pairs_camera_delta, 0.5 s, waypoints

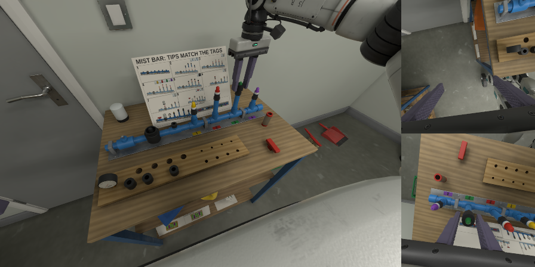R 160 -192 544, 0 66 75, -92 30 -26, 41. L -444 153 233, 0 66 75, 95 -24 21, 128. Base. Head -18 49. Camera 465, 0 -66 -75

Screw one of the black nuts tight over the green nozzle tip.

R: position x=+0 y=+0 z=+0 rotation rx=+0.1 ry=-39.7 rz=-44.6 | L: position x=+0 y=+0 z=+0
